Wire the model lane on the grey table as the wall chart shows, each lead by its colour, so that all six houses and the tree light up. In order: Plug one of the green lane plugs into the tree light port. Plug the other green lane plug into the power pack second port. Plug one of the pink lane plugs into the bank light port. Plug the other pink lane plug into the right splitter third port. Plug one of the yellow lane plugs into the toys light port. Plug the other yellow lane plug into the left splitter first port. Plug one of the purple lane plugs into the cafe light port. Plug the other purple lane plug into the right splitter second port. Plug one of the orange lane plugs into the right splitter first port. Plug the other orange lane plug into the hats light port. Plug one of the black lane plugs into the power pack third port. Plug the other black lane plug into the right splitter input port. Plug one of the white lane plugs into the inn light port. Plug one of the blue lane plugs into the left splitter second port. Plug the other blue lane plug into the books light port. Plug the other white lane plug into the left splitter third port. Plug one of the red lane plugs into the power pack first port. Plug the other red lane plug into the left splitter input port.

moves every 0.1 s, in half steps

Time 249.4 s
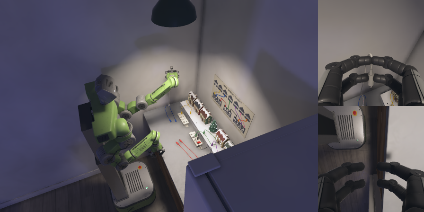C546 R467872475500600500593500536020t519482631i518518631m482519631r482481631e403828436 L506763606501535594600500499000t519506631i518495631m482489630r482511629e441785543

hold
hold
hold
hold
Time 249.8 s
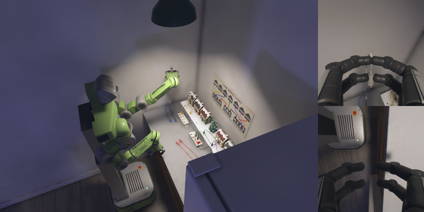C546 R467872475500600500593500536020t519482631i518518631m482519631r482481631e403828436 L506763606501535594600500499000t519506631i518495631m482489630r482511629e441785543

hold
hold
hold
hold
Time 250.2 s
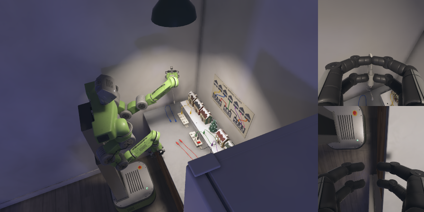C546 R467872475500600500593500536020t519482631i518518631m482519631r482481631e403828436 L506763606501535594600500499000t519506631i518495631m482489630r482511629e441785543

hold
hold
hold
hold
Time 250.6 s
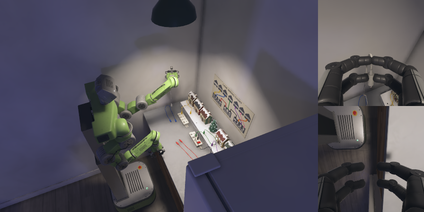C546 R467872475500600500593500536020t519482631i518518631m482519631r482481631e403828436 L506763606501535594600500499000t519506631i518495631m482489630r482511629e441785543

hold
hold
hold
hold
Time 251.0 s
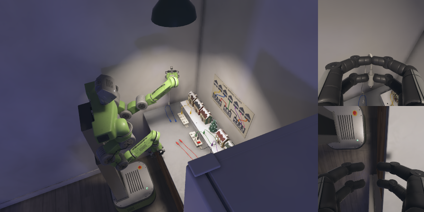C546 R467872475500600500593500536020t519482631i518518631m482519631r482481631e403828436 L506763606501535594600500499000t519506631i518495631m482489630r482511629e441785543

hold
hold
hold
hold
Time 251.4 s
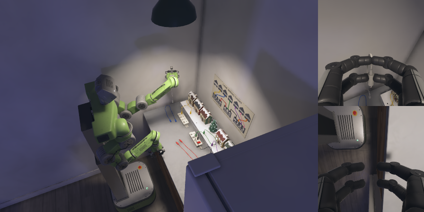C546 R467872475500600500593500536020t519482631i518518631m482519631r482481631e403828436 L506763606501535594600500499000t519506631i518495631m482489630r482511629e441785543

hold
hold
hold
hold
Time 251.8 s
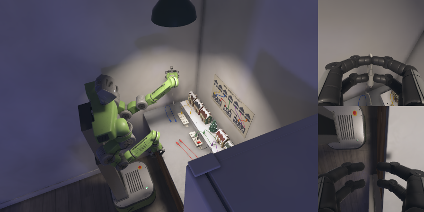C546 R467872475500600500593500536020t519482631i518518631m482519631r482481631e403828436 L506763606501535594600500499000t519506631i518495631m482489630r482511629e441785543

hold
hold
hold
hold
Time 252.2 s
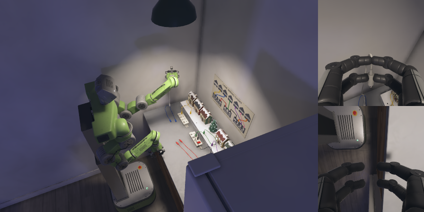C546 R467872475500600500593500536020t519482631i518518631m482519631r482481631e403828436 L506763606501535594600500499000t519506631i518495631m482489630r482511629e441785543

hold
hold
hold
hold
